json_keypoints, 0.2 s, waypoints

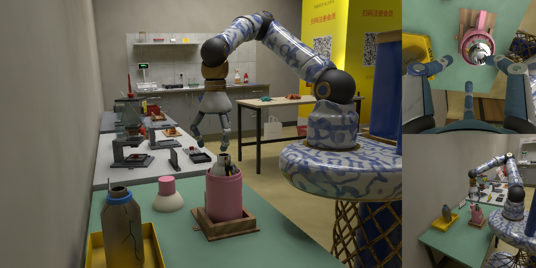R 414 -27 264, 1 -1 -100, -95 32 -1, 68, tips 0 -42 146, 36 21 146, -36 21 146. Base. Camera 630 756 475, -21 -95 -22, -97 22 -4
{"arm": {"points": [413.5, -26.1, 384.4, 455.8, -41.2, 264.7, 372.6, -13.2, 264.0], "thumb": [0.0, -42.3, 146.4], "index": [35.9, 20.9, 146.1], "middle": [-36.3, 20.8, 146.3]}, "base": [0.0, 0.0, 0.000]}

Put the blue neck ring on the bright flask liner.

{"arm": {"points": [456.1, -6.0, 385.9, 498.5, -21.2, 266.3, 415.0, 6.9, 265.6], "thumb": [0.0, -42.5, 146.4], "index": [36.4, 21.3, 146.1], "middle": [-37.0, 20.8, 146.2]}, "base": [-0.1, 0.0, 0.000]}
